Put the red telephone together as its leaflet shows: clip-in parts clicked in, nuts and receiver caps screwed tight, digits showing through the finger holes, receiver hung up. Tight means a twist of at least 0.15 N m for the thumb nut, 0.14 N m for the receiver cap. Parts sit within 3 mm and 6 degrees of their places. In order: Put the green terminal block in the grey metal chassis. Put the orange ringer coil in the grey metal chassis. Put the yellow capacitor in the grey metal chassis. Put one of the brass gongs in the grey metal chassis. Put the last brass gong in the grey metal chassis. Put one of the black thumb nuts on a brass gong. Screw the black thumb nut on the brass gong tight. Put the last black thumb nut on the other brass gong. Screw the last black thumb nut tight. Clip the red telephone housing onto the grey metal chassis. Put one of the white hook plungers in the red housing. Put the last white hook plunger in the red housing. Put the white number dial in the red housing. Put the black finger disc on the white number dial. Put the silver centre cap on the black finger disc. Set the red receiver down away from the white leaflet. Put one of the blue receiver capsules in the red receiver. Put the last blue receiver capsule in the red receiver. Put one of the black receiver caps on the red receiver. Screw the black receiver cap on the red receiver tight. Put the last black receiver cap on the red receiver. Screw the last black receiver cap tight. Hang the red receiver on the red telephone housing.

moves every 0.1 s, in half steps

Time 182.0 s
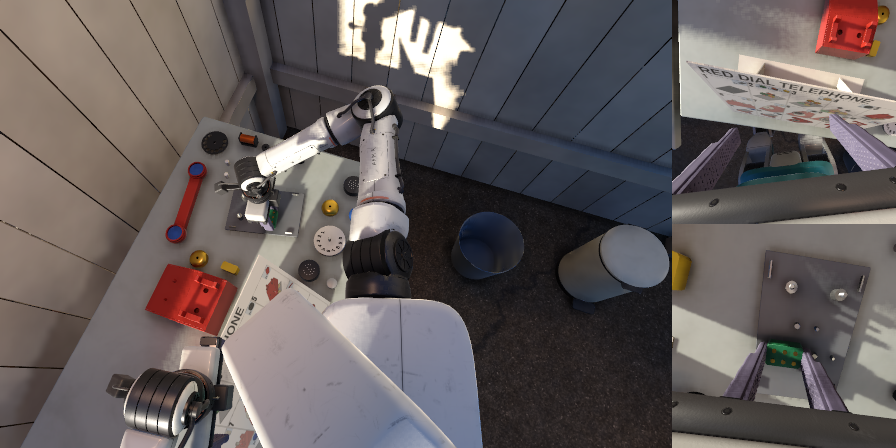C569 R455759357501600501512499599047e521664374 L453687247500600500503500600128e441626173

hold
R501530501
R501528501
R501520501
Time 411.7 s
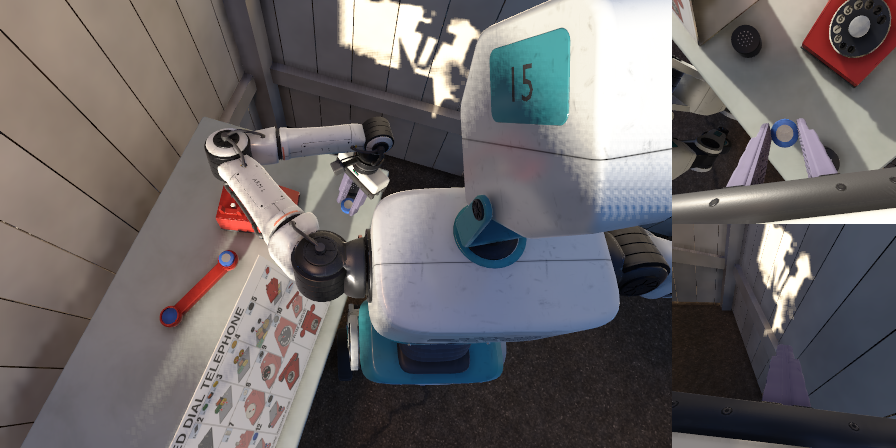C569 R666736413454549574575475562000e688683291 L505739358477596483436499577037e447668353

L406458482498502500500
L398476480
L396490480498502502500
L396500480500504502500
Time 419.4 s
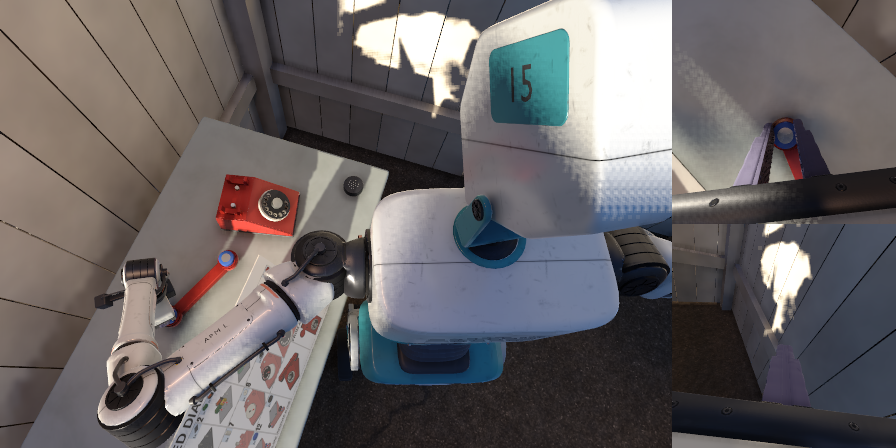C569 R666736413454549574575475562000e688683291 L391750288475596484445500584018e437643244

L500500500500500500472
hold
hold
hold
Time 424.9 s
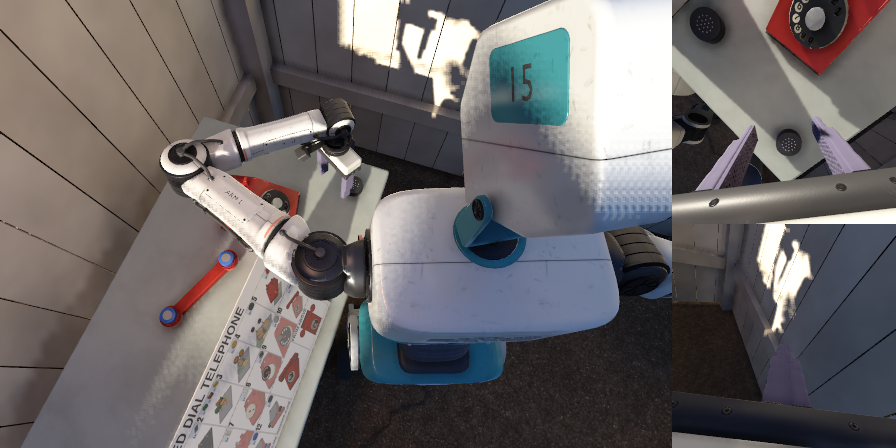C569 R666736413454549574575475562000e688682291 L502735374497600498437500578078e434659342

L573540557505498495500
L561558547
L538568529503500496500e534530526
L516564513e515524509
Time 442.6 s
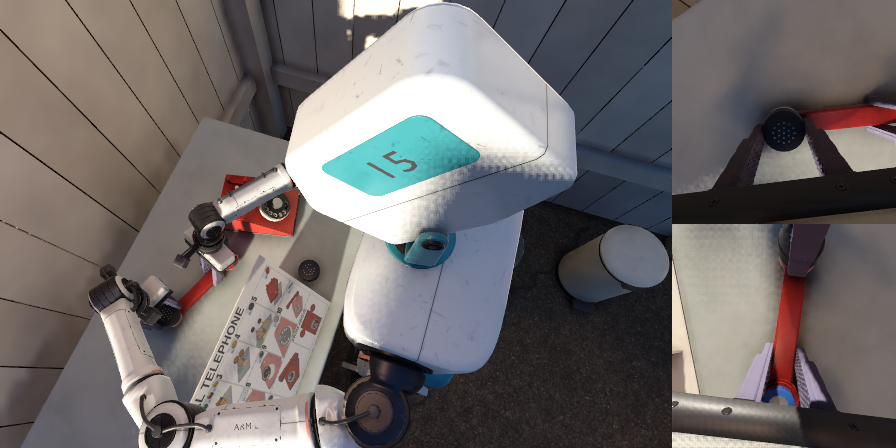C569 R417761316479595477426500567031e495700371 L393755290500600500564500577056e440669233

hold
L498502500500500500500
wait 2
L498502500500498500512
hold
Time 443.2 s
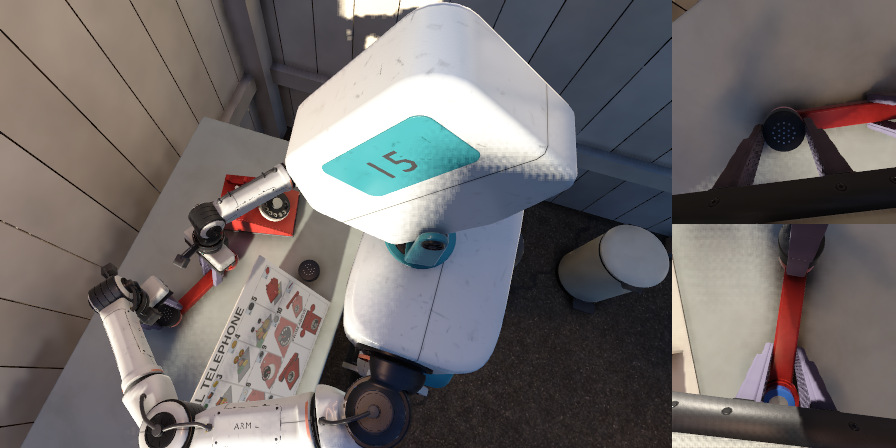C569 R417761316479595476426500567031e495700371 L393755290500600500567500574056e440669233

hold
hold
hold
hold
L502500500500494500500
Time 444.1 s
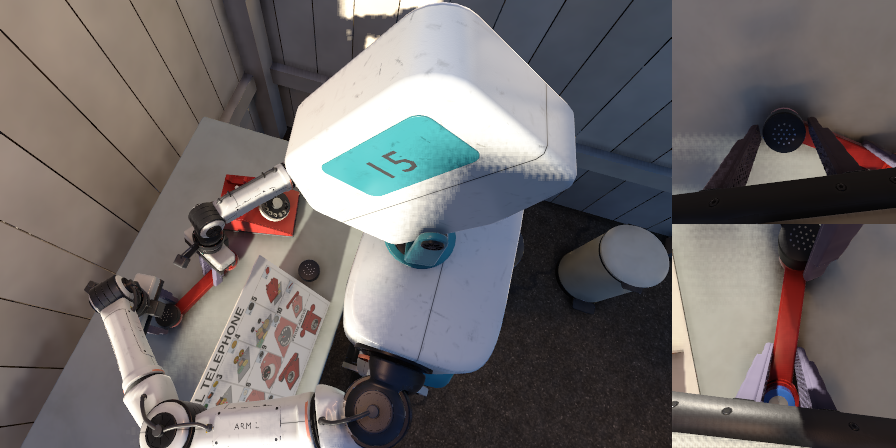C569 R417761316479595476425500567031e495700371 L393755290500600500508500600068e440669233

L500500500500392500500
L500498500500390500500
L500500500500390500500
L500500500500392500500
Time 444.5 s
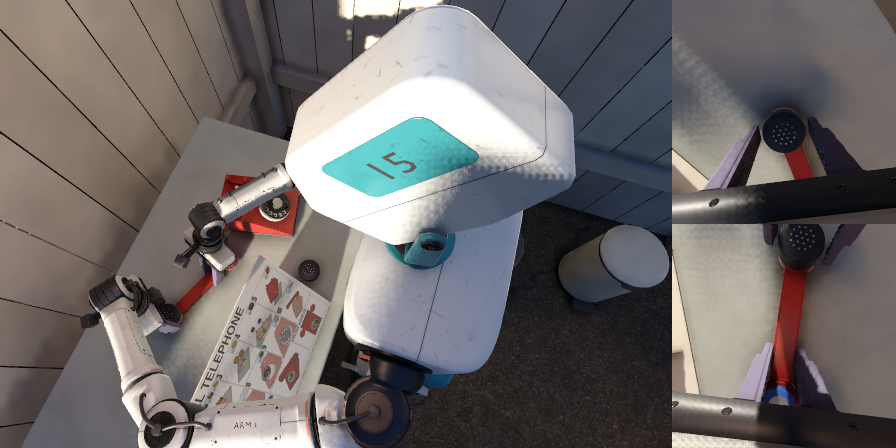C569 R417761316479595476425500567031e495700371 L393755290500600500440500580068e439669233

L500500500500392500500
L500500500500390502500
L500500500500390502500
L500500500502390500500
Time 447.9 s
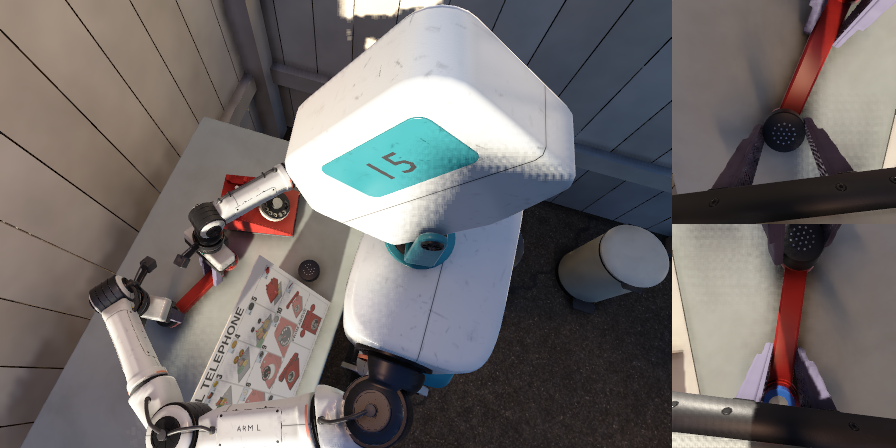C569 R417761316479595476426500567031e495700371 L393755290500600500596500471057e440673233

L500500500500610500500
L500500500500608500500
L500500500500608500500e498488500
L500500500500610500500
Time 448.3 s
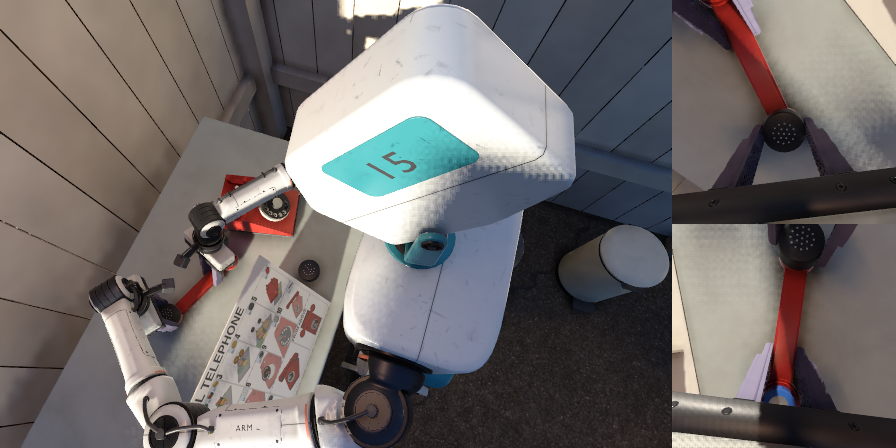C569 R417761316479595476425500567031e495700371 L393755290500600500543500410057e440672233

L500500500500610500500
L500500500500610500500
L500500500498610500500
L500500500498608500500
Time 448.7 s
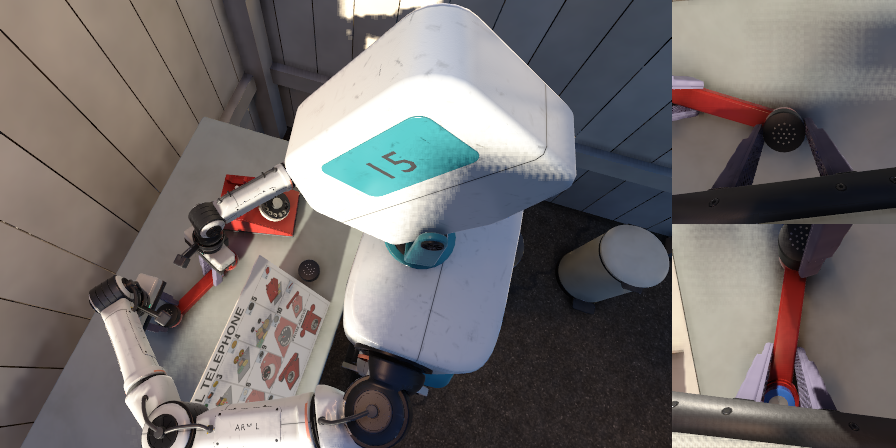C569 R417761316479595476425500567031e495700371 L393755290500600500463500407057e440671233

L500500500500608500500
L500500500500610500500
L500500500498610500500
L500500500498610500500
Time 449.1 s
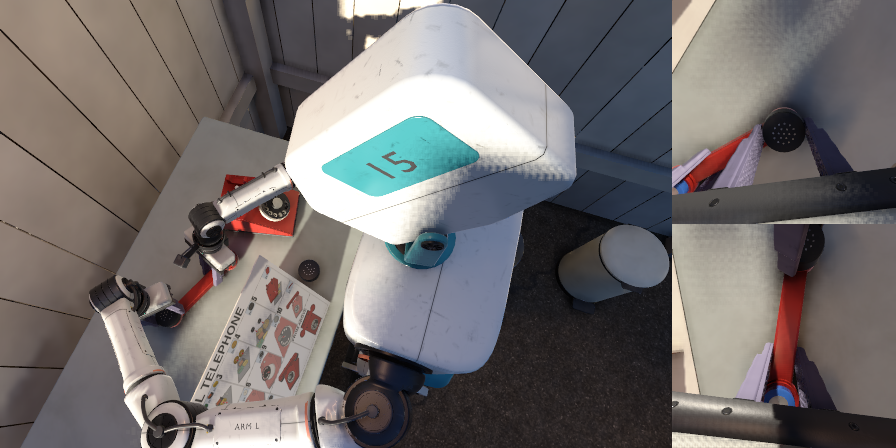C569 R417761316479595476425500567031e495700371 L394755290500600500411500455057e440670233

L498500500500610500500
L498500500500610500500
L500500500500608502500
L500500500500608500500
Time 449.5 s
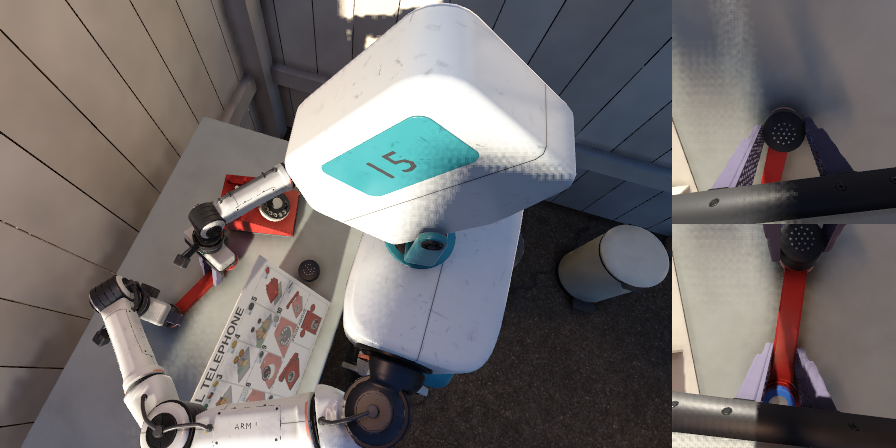C569 R417761316479595476425500567031e495700371 L394755290500600500411500545057e440670233

L500500500500610500500
L500500500500610500500
L500500500500610500500
L500500500500610500500
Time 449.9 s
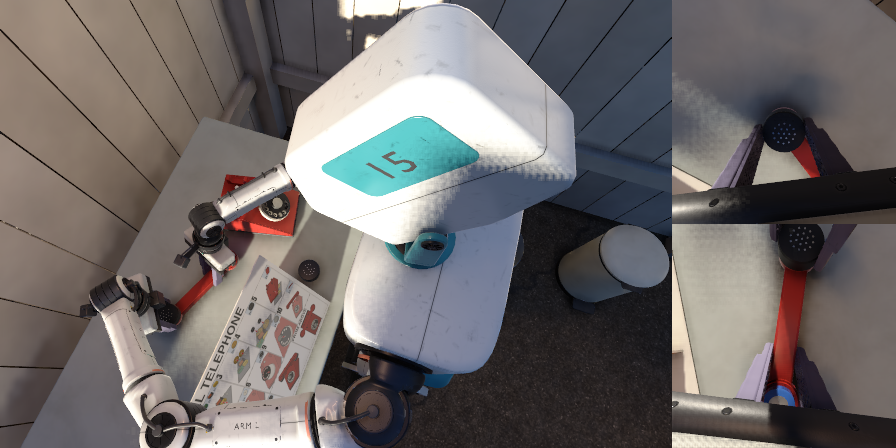C569 R417761316479595476425500567031e495700371 L393755290500600500473500596057e440669233

L500500500500608500500
L500500500500600500500
L500500500500564500500
hold
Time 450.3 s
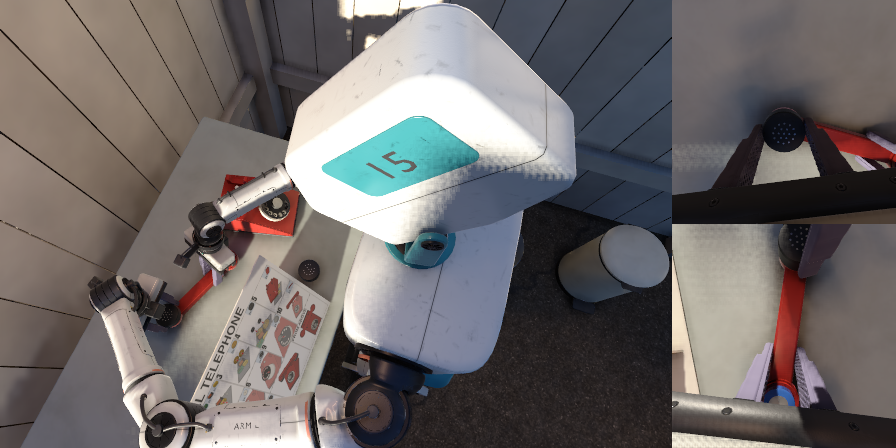C569 R417761316479595476426500567031e495700371 L393756290500600500531500595057e440669233

L500500500500504500500
hold
hold
L500500500500546500500
L500500500500584500500
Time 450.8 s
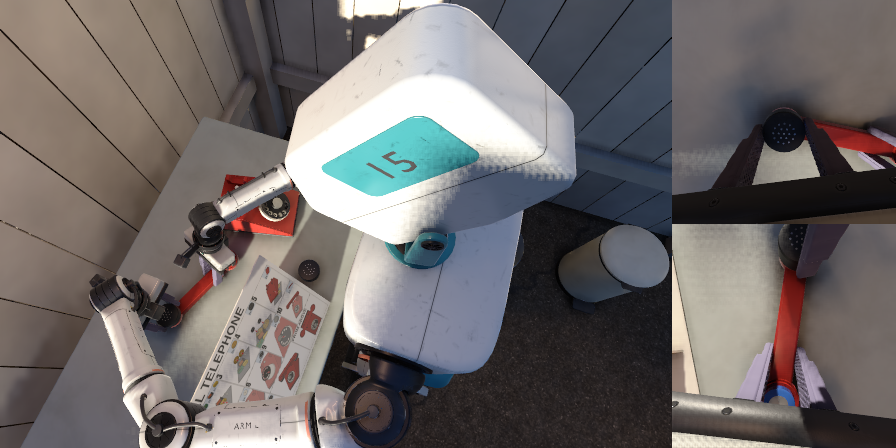C569 R417761316479595476426500567031e495700371 L393756290500600500545500590057e440669233

L500500500500562500500
hold
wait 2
L500500500500500500511
hold
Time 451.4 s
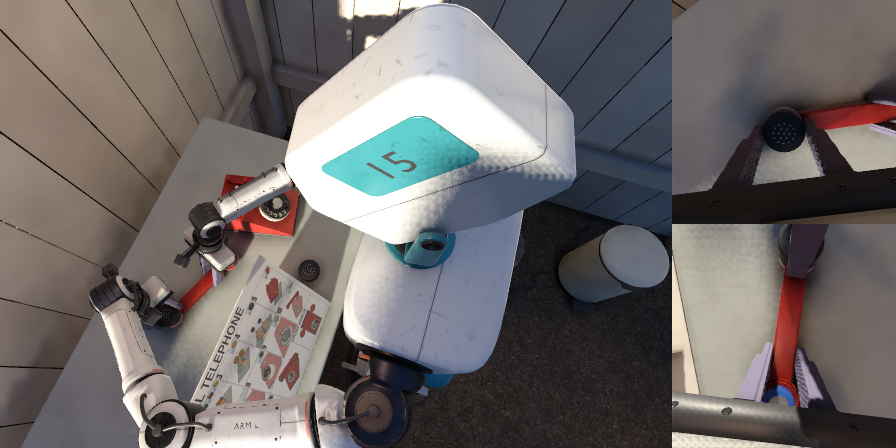C569 R417761316479595476425500567031e495700371 L393756290500600500567500574057e440669233

hold
hold
hold
hold
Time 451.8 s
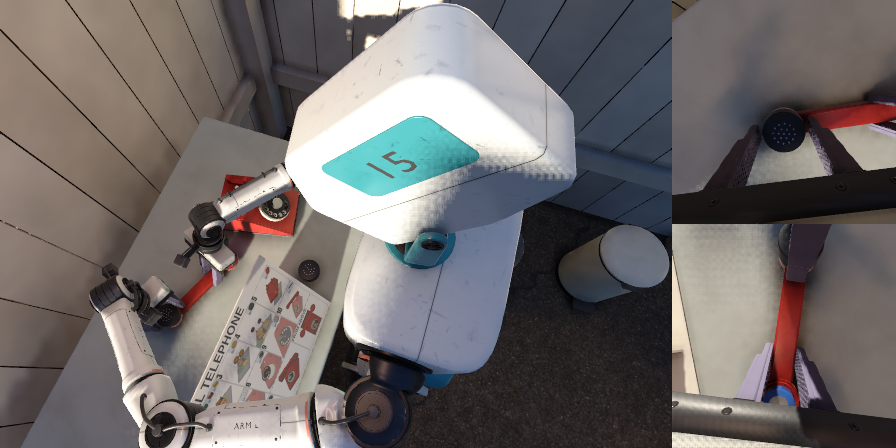C569 R417761316479595476425500567031e495700371 L393756290500600500567500574068e440669233

L500500500500476500500
L500500500500432500500
L500500500500400500500
L500500500500392500500
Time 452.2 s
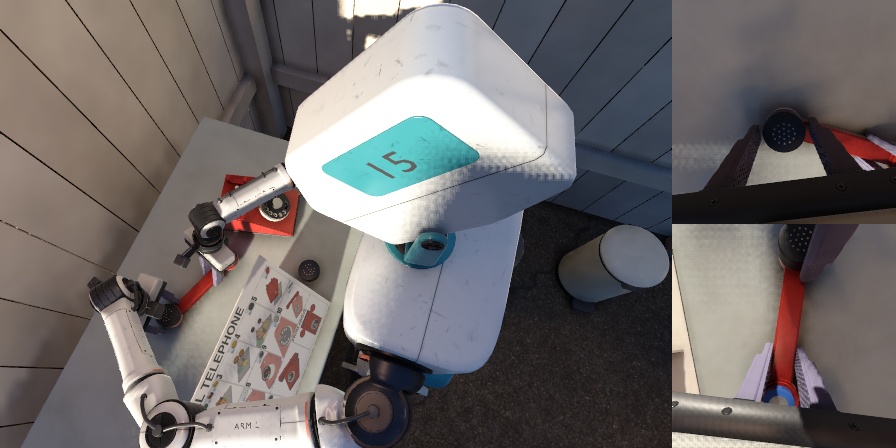C569 R417761316479595476425500567031e495700371 L393755290500600500519500598068e440669233

L500500500500392500500e500496500
L500500500500390500500
L500500500500390500500
L500500500500392500500
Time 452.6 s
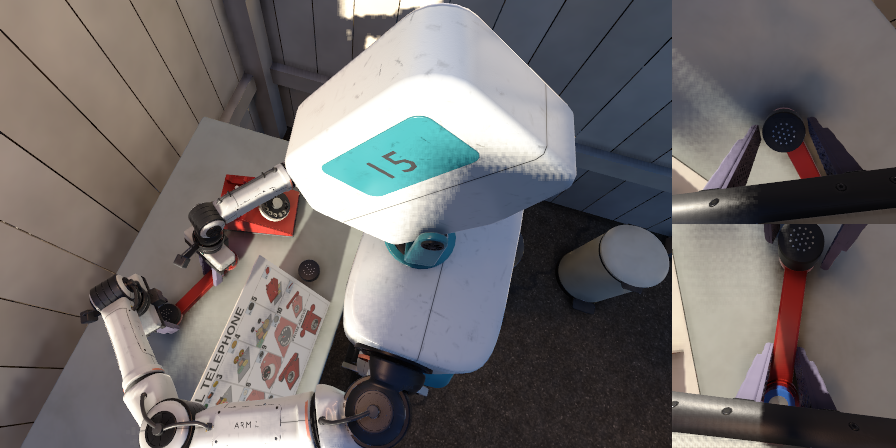C569 R417761316479595476425500567031e495700371 L393756290500600499441500580068e440669234

L500500500502392502500
L500500500502390502500
L500500498500390500500
L500500500500392500500
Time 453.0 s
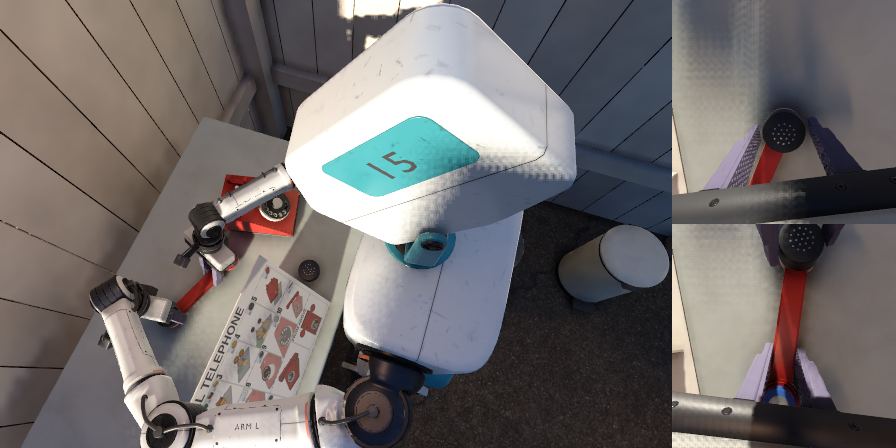C569 R417761316479595476425500567031e495700371 L393755289500600500401500511068e440670233

L500500502500392500500
L500500500500390500500
L500500500500390500500
L500500500500392500500
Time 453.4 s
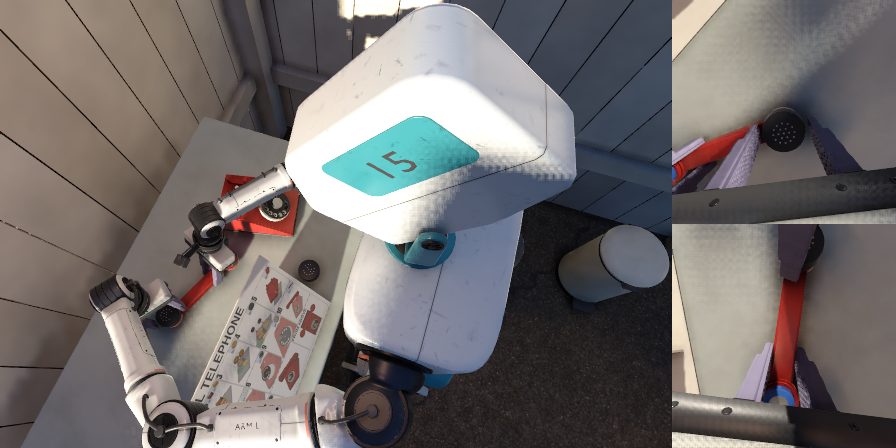C569 R417761316479595476425500567031e495700371 L393755290500600500425500434068e440671233

L500500500500392500500
L500500500500390502500e500498498
L500500500500390502500
L500500500502392500500
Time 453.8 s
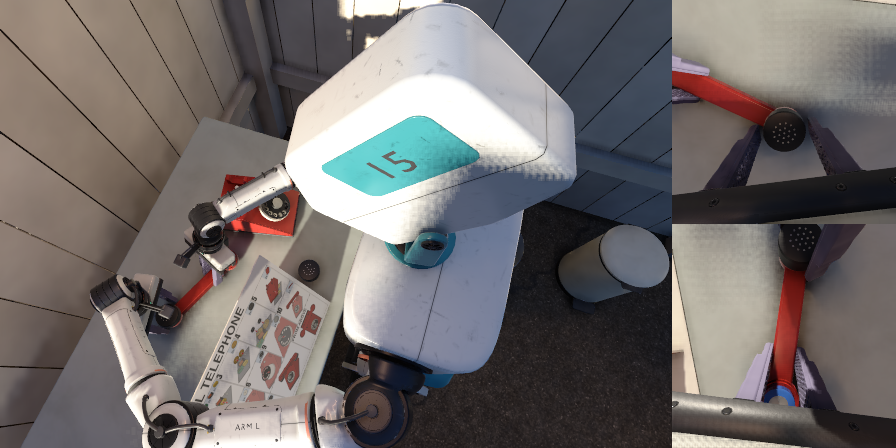C569 R417761316479595476425500567031e495700371 L393755290499600500488500401068e440671233

L500502498502392500500
L500500498500390500500
L500500500500416500500
L500500502500460500500
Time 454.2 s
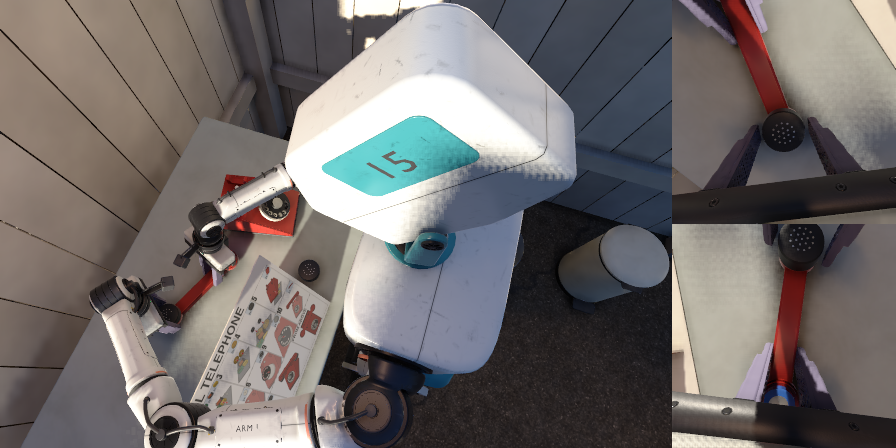C569 R417761316479595476425500567031e495700371 L393756289500600500561500421068e440672233

hold
hold
L500500500500500500486
hold
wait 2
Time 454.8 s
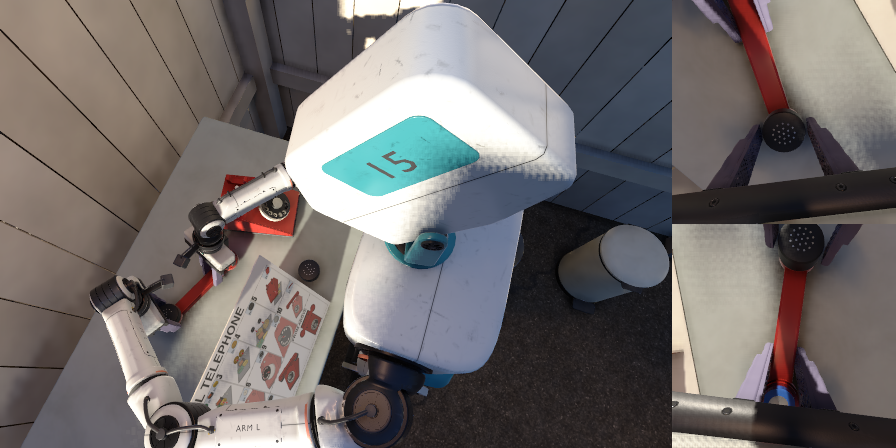C569 R417761316479595476425500567031e495700371 L394756290500600500563500422057e440672233

hold
hold
L500500500500524500500
L500500500500568500500
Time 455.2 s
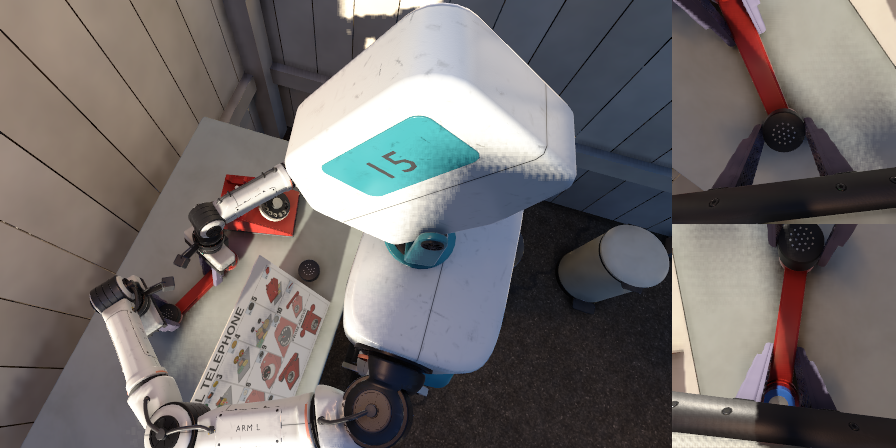C569 R417761316479595476425500567031e495700371 L394756290500600500551500414057e440672233

L500500500500598500500
L500500500500606500500
L500500500498608500500
L500500500498608500500
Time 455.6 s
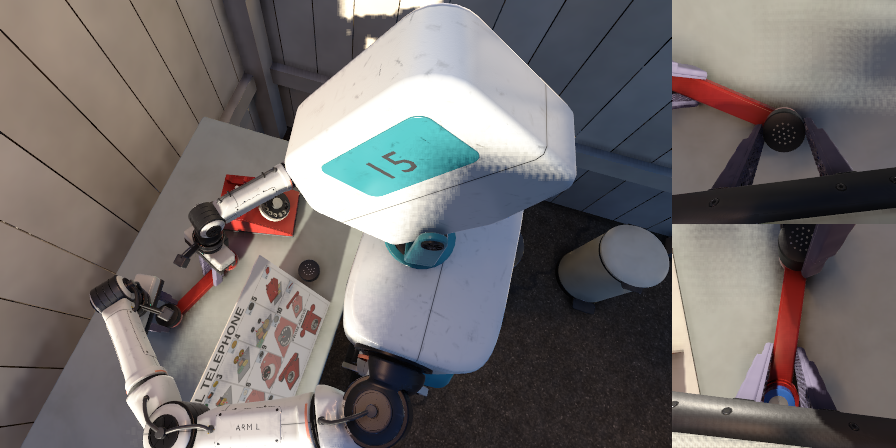C569 R417761316479595476425500567031e495700371 L393756290500600500473500404057e440671233

L500500500500606500500
L500500500500606500500
L500500500498608500500
L500500500498608500500
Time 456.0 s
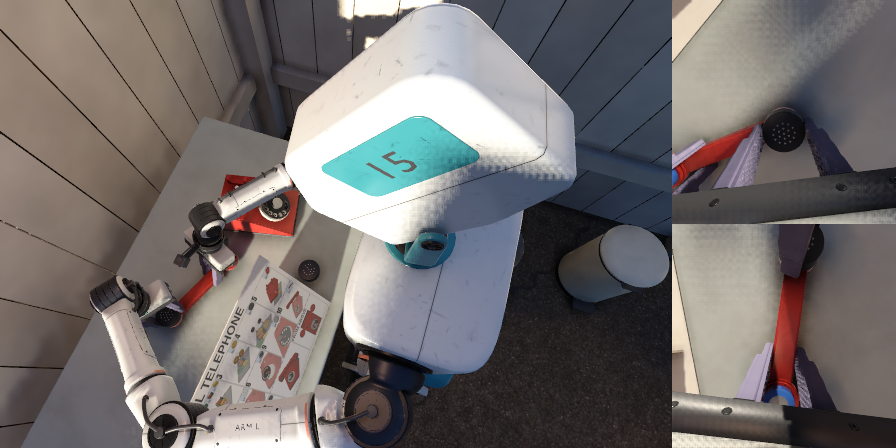C569 R417761316479595476425500567031e495700371 L393756290500600500417500444057e440671233

L500500500498606500500
L500500500500606500500
L500500500500608500500
L498500500498608500500
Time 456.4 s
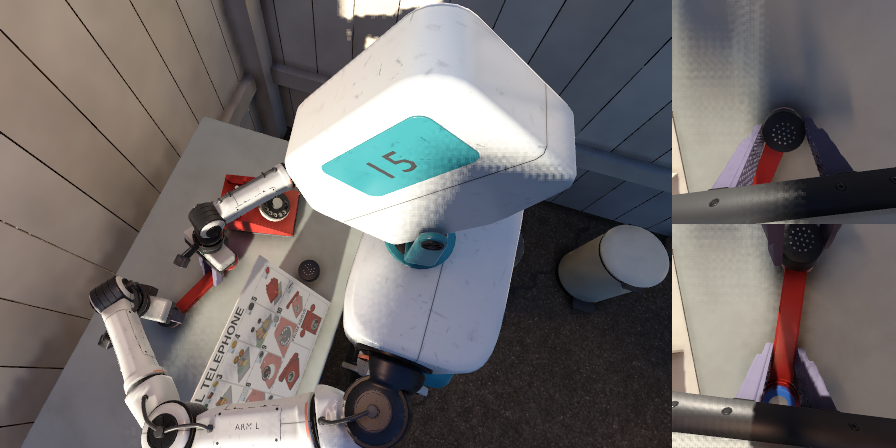C569 R417761316479595476425500567031e495700371 L394756290500600500402500521057e440670233

L498500500498606500500
L500500500500606500500
L500500498500608500500
L500500498500608500500
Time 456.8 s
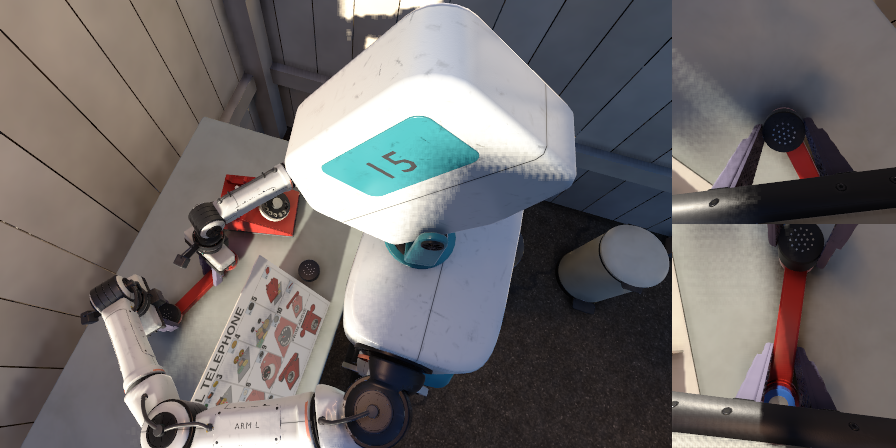C569 R417761316479595476426500567031e495700371 L393756290500600500457500590057e440670233

L500500500500584500500
L502500500500542500500
hold
L500500498
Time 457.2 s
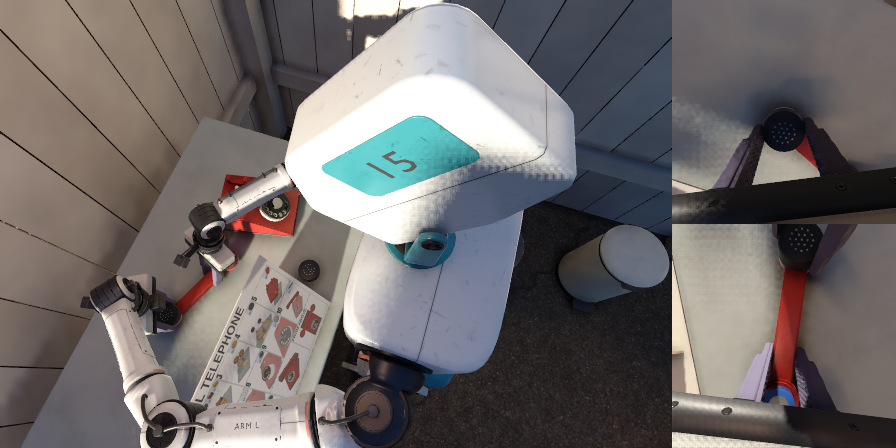C569 R417761316479595476426500567031e495700371 L393756290500600500483500598057e440670233

hold
R500500500502498500519 L500500498500502500515
hold
hold
hold
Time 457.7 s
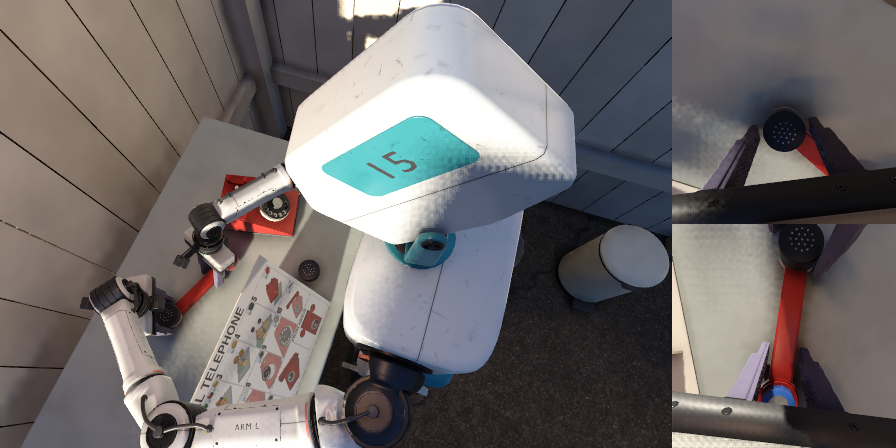C569 R417761316479595477426500567050e495700371 L393756289500600500483500599072e440670233

hold
hold
hold
hold
R500472502 L500482502
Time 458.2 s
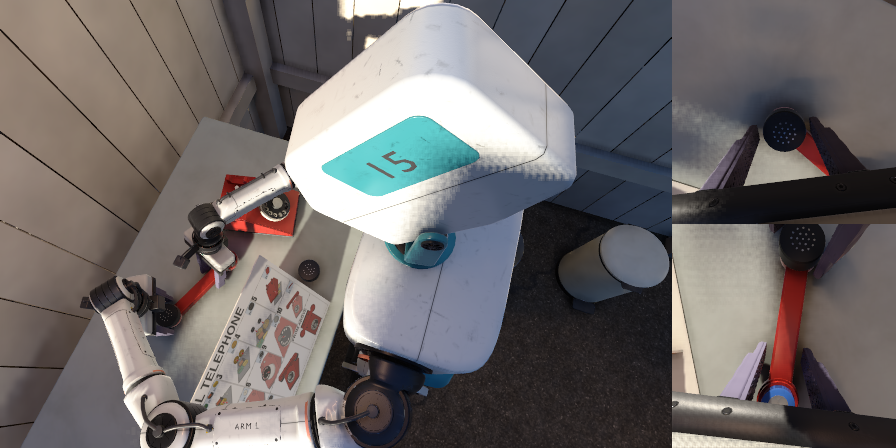C569 R417761316479595477425499567050e495700371 L393756289500600500483500599072e440670233

R503444508500498498527 L500466502
R516436534504496497500 L500458500
R531446561508492497500 L500464500e497474494
R544460577509488496500 L500478500e497482496
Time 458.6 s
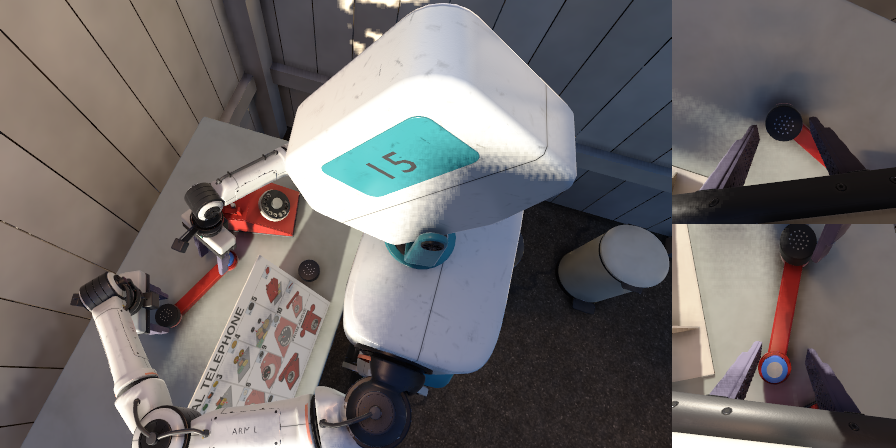C569 R422748325481596480423498563073e495697378 L393747290500600500483500599072e439665232

R554474578511488494500e524490567 L500492500
R573484556511486492500
R591488531511486492500
R600490504513486492500
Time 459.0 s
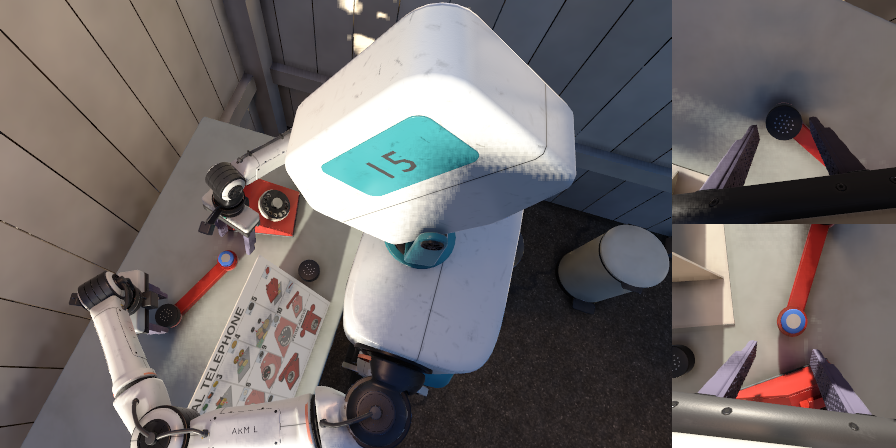C569 R439744335487598486417497555077e502696391 L393747290500600500483500599072e439665232

R601492484513484492500
R600494470511484492500e504498509
R597494464510484490500e490476514
R597496460510486490500e477458510
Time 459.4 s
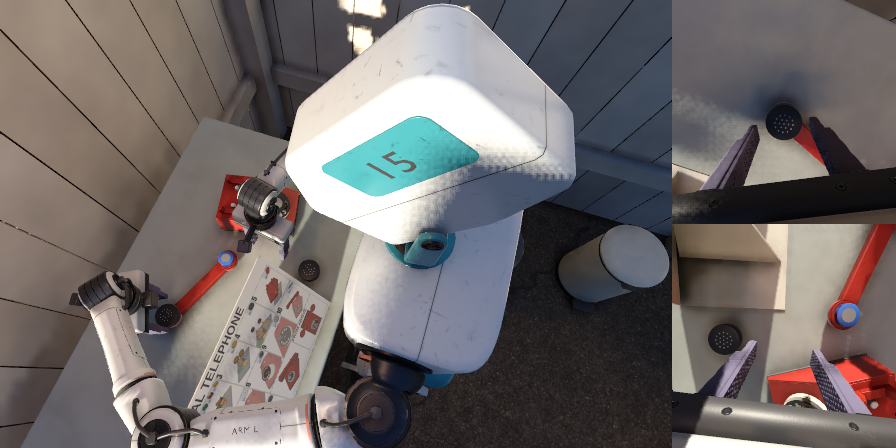C569 R460742329493600494411497544077e503695395 L393747290500600500483500599072e439665232

R596500458508486490500e470452505
R594510459506488491500e475470494
R589522462506490491500e479486483
R564538472505492493500e487494484
